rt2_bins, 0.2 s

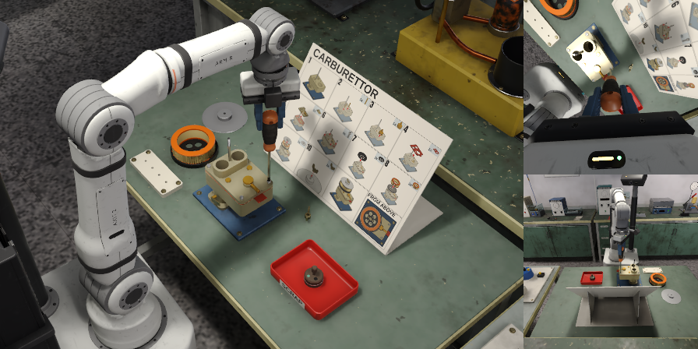R 460 43 282, -1 0 -100, 89 -45 -1, 31. Base. Camera -184 -829 1292, 40 55 -73, 81 -58 0

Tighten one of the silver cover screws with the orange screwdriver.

0 128 128 128 128 128 40 255 128 128 128
